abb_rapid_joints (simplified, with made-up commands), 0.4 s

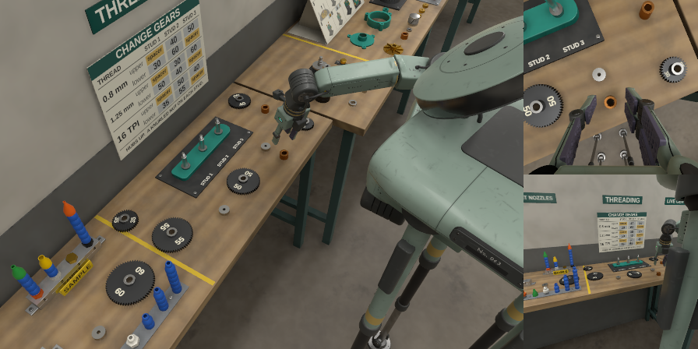R joints 77 109 -78 132 -84 79 65, 634 -53 90, 29 -4 -96, -12 -99 1, 47. Torso joints 618. Base. Camera -24 648 1015, 48 -44 -76, -68 -73 0
MoveAbsJ [77.4,108.8,-78.3,132.3,-84.2,78.6,64.9], v10, fine, tool0;
g_MoveTo 46.6;
Set_torso [618.2];
Set_base [0.0,0.0,0.0];

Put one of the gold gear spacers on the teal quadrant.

MoveAbsJ [76.7,107.6,-81.9,133.6,-88.4,76.4,67.4], v60, fine, tool0;
Set_base [-0.2,0.1,0.0];
